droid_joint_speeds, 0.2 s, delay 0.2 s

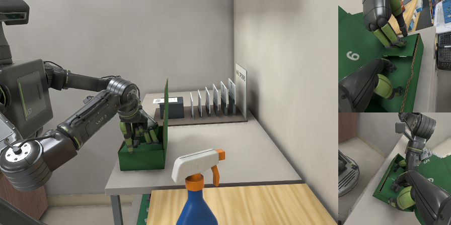R joints 64 42 -53 103 93 -83 -33, 439 -119 895, 1 -5 -100, 5 100 -5, 19, tips 14 25 125, 23 59 122, 6 58 122, -10 41 62, -22 40 56. L joints 69 28 -75 107 56 -67 30, 462 -8 837, 0 0 -100, -69 73 0, 56, tips 16 -18 124, 24 -89 125, 6 -89 125, -10 -41 61, -21 -40 55. Torso joints 330. Base. Camera 605 -1011 1272, -4 96 -29, 100 2 -7

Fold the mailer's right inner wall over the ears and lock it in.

[0.00, 0.00, 0.00, -0.01, 0.00, 0.00, -0.01, 1.00, 0.002, 0.017, -0.004, 0.000, 0.000, 0.000, -0.001, -0.007, -0.001, 0.000, 0.000, 0.000, 0.000, 0.000, 0.000, 0.00, 0.00, 0.00, -0.01, 0.00, 0.00, 0.00, 0.27, 0.000, 0.000, 0.000, 0.000, 0.000, 0.000, 0.000, 0.000, 0.000, 0.000, 0.000, 0.000, 0.000, 0.000, 0.000, 0.001, 0.001, -0.002, 0.00]
